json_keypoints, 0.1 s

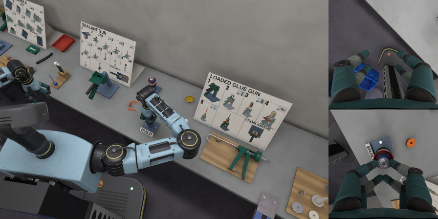R 398 -279 121, 0 0 -100, 80 -60 0, 18, tips 18 -16 131, 19 18 131, -19 6 127, -19 -7 127. L 421 328 191, 0 0 -100, 34 -94 0, 59, tips 19 37 131, 19 -38 131, -19 -37 131, -19 37 131. Base. Camera -160 -485 1180, 50 12 -86, 15 -99 -5
{"right": {"points": [397.5, -279.2, 241.4, 382.4, -268.0, 121.3, 413.3, -290.8, 121.4], "thumb": [18.2, -16.3, 130.7], "index": [18.6, 18.3, 130.9], "middle": [-18.6, 5.5, 127.1], "ring": [-18.6, -7.1, 127.3]}, "left": {"points": [421.7, 328.1, 311.4, 434.6, 290.7, 191.5, 407.8, 364.6, 191.3], "thumb": [18.5, 37.2, 130.8], "index": [18.6, -37.6, 130.9], "middle": [-18.6, -36.9, 130.8], "ring": [-18.6, 37.0, 130.8]}, "base": [0.0, 0.0, 0.000]}

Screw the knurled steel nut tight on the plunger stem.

{"right": {"points": [391.4, -270.3, 240.9, 387.4, -259.1, 120.9, 394.3, -281.9, 121.0], "thumb": [18.3, -6.7, 127.2], "index": [18.6, 3.0, 125.0], "middle": [-18.6, 1.2, 125.3], "ring": [-18.6, -2.8, 125.5]}, "left": {"points": [421.9, 328.4, 311.2, 434.8, 290.9, 191.4, 408.0, 364.6, 191.1], "thumb": [18.5, 37.0, 130.8], "index": [18.6, -37.5, 130.9], "middle": [-18.6, -37.1, 130.8], "ring": [-18.6, 37.2, 130.8]}, "base": [0.1, 0.0, 0.000]}
